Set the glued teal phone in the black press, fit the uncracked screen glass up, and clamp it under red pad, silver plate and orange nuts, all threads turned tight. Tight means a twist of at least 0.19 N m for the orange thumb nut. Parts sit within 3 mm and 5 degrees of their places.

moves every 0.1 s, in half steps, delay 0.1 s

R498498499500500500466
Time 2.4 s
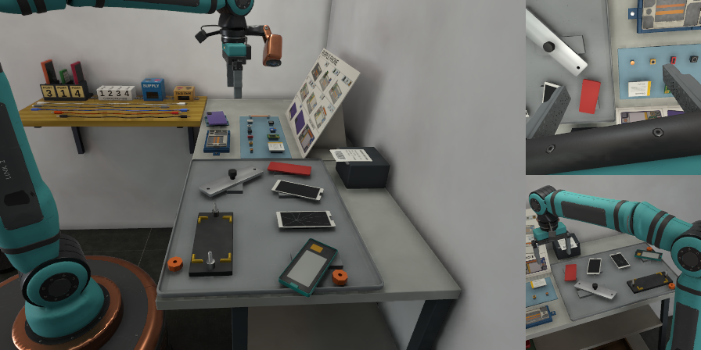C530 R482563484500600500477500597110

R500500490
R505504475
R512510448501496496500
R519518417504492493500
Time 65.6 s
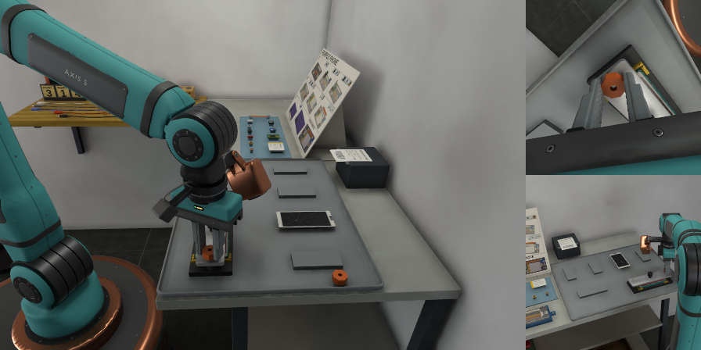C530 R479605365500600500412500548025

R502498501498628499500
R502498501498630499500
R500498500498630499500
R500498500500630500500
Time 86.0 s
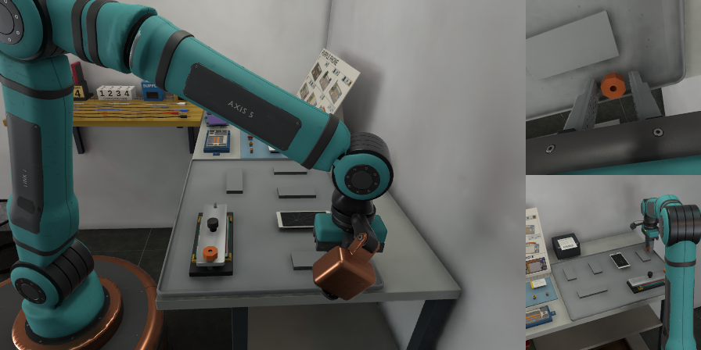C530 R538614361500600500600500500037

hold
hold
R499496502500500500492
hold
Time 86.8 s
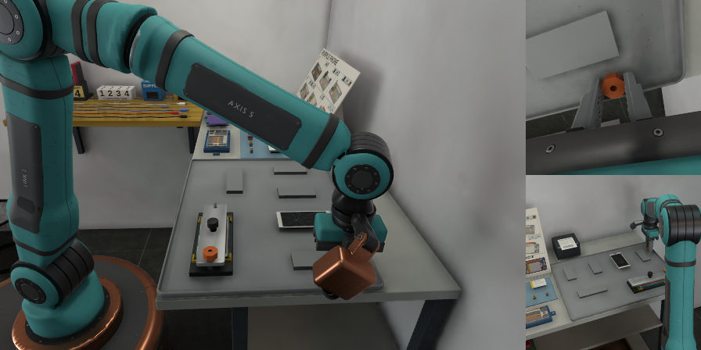C530 R538614361500600500600500500025

R496490502500500500492
R493476505
R476458517500496500500
R451442535500488500500
R426436553500478500500
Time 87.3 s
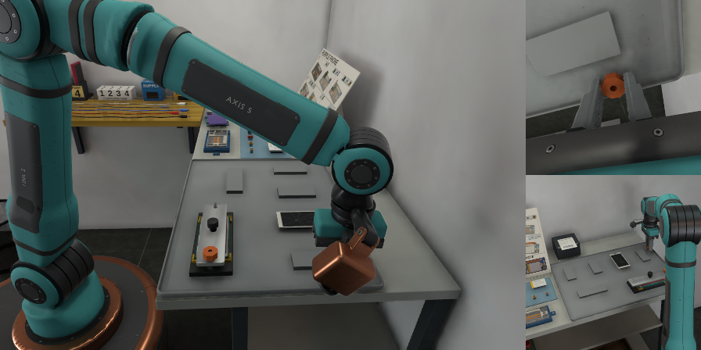C530 R537612362500600500600500500025

R409438567500468500500
R399450572500462500500
R394462576500462500500
R393468577500462500500
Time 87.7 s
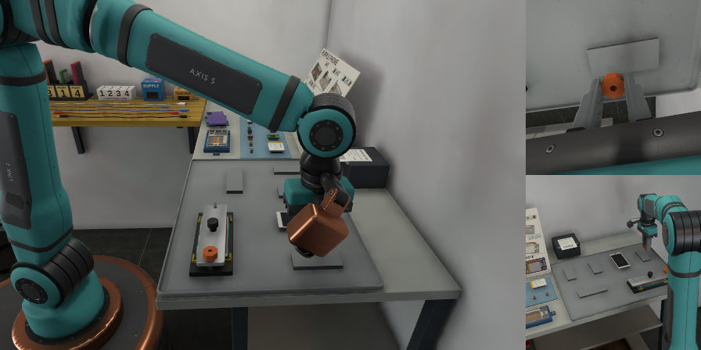C530 R523602372500600500599500517025

R391474579500464500500
R391478579502464501500
R390482578502464501500
R391484576502462501500
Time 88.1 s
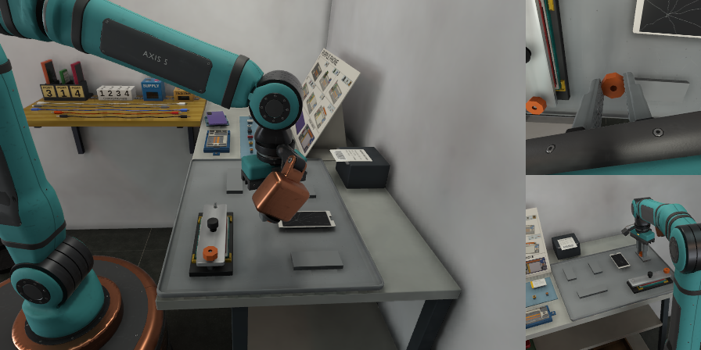C530 R505597386500600499592500538025

R393488577500460500500
R399492572500458500500
R412496563502460501500
R432500548502468501500
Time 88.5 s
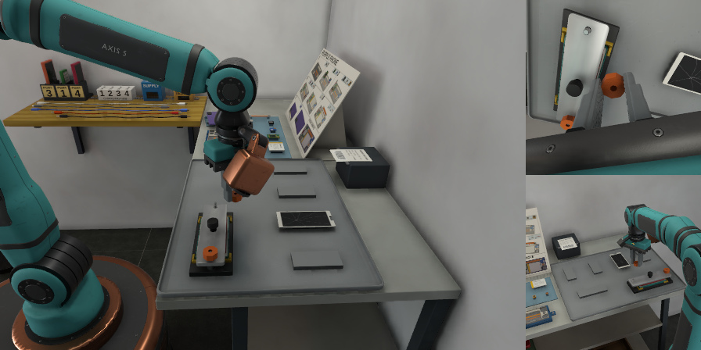C530 R488595398500600499582500557025

R453504532502478501500
R472506518502486501500
hold
hold
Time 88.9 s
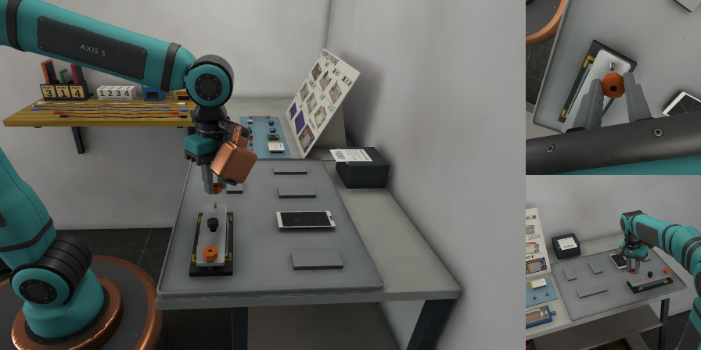C530 R476596406500600500570500572025

hold
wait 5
R498504499501498498500
R498510499500496497500
R496520499498490499500
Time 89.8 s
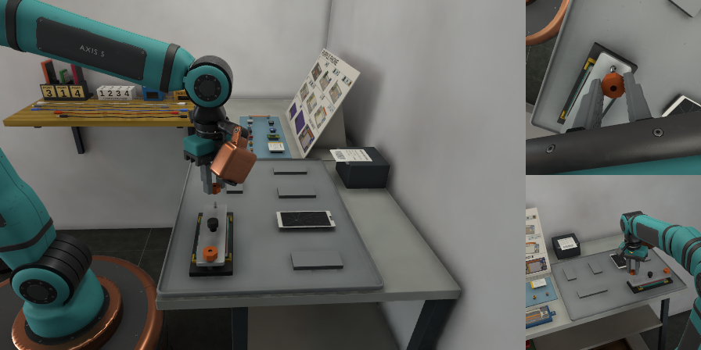C530 R476596406499600500569500573025

R497526500498486499500
R497526500500476500500
R498520499500466500500
R498512499500442500500
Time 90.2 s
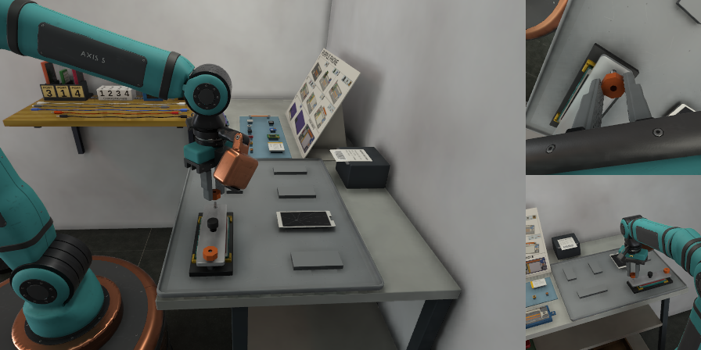C530 R476601406500600500563500578025

R498506499500422500500
R498504499500404500500
R498502499501398498500
R498504499501402498500
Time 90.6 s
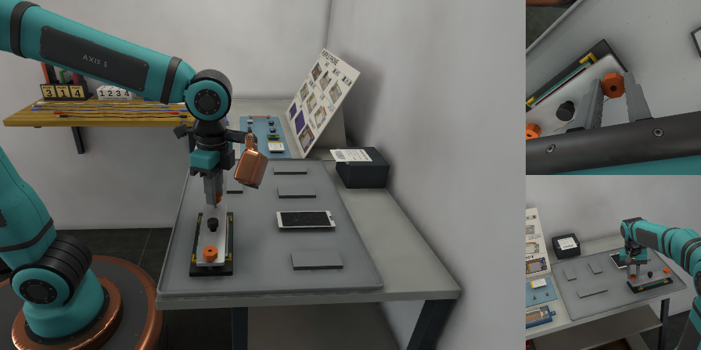C530 R476602406500600500525500597025

R498504499500410500500
R497506500500426500500
R497508500500444500500
R497510500500468500500
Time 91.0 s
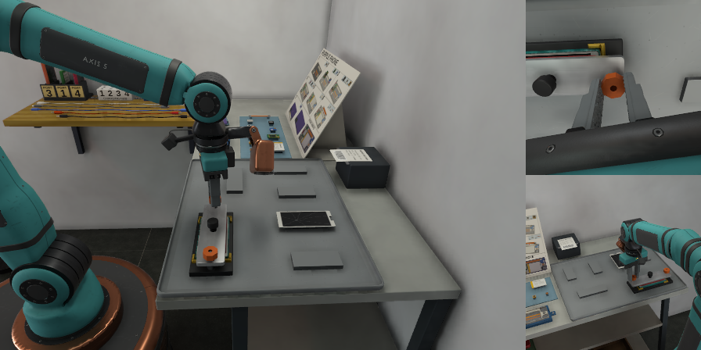C530 R476604406500600500469500595025

R498508499500486500500
hold
hold
hold
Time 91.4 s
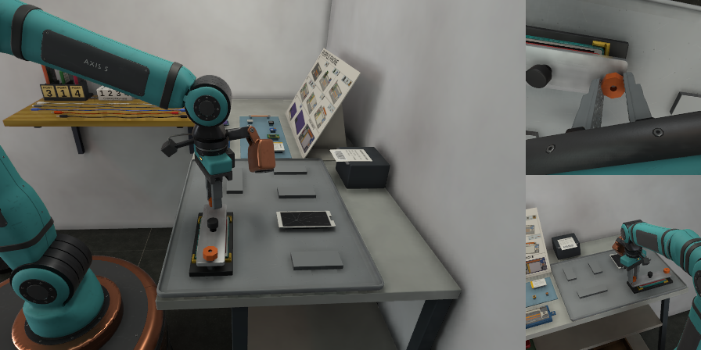C530 R476605406500600500456500590025

R500502500500542500500
R499502502500582500500
R499502502500614500500
R499500502500620500500
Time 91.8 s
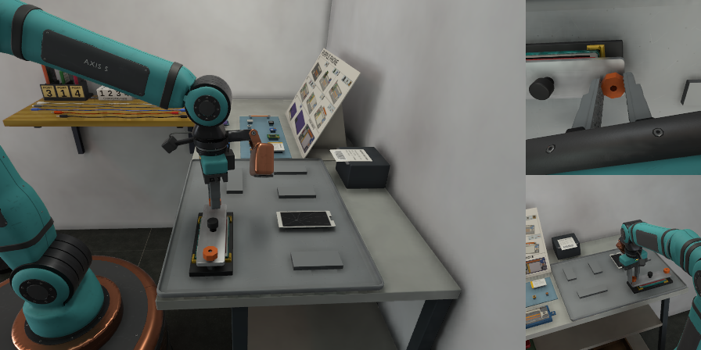C530 R476605406500600500474500597025

R500500500500622500500
R500500500500624500500
R500500500501624498500
R500500500501624498500
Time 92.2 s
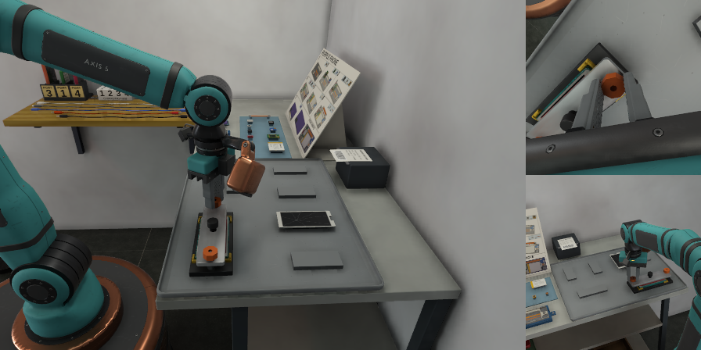C530 R476605406500600500553500585025

R500500500500622500500
R500500500500622500500
R500500500500622500500
R500500500501622498500
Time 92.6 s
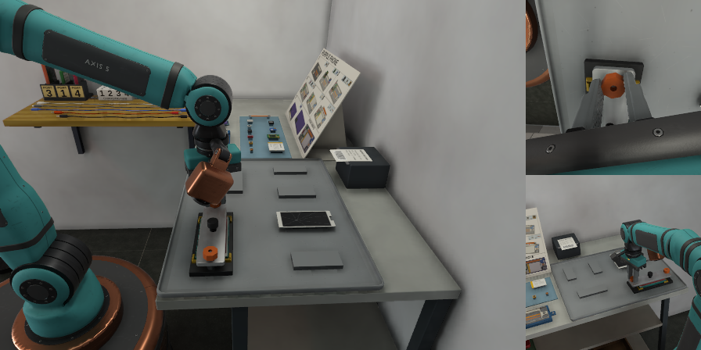C530 R476605406500600500596500527025

R498500499500622500500
R498500499500624500500
R498500499500624500500
R498500499500624500500
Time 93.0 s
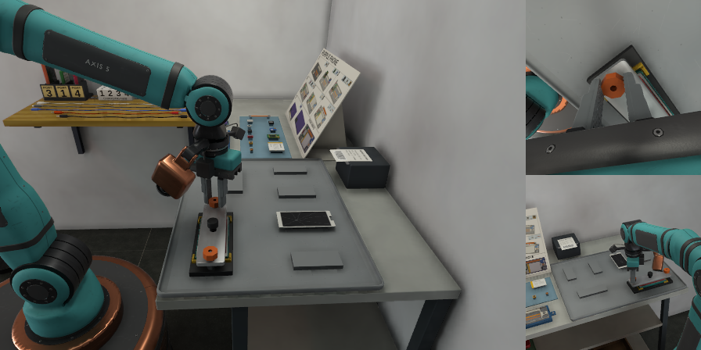C530 R476605406500600500590500455025

R498500499500622500500
R498500499500616500500
R498500499500582500500
hold
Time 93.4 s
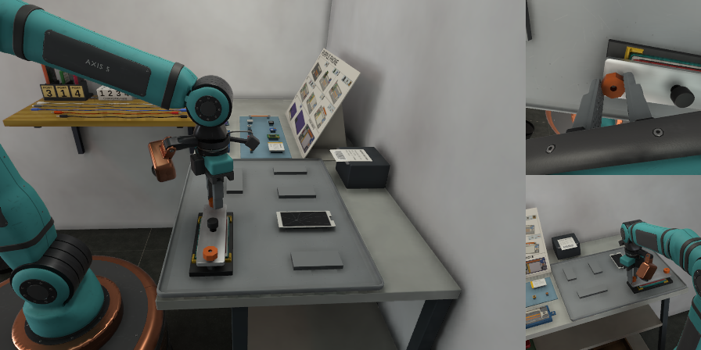C530 R476605406500600500538500408025

hold
hold
hold
R497500500500488500510
R497500500500468500509
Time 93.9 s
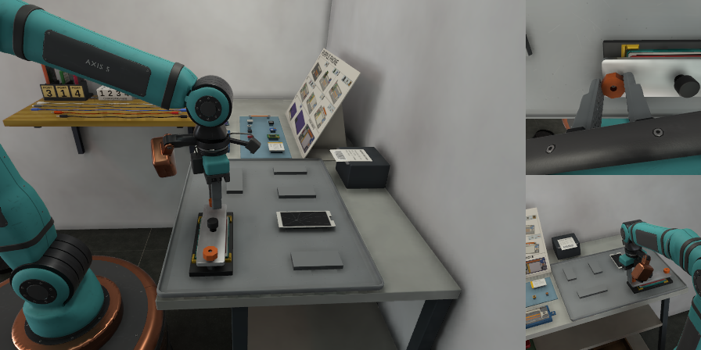C530 R476605406500600500529500404025

R497498500500430500500
R498496499500396500500
R498496499500374500500
R498498499498366499500
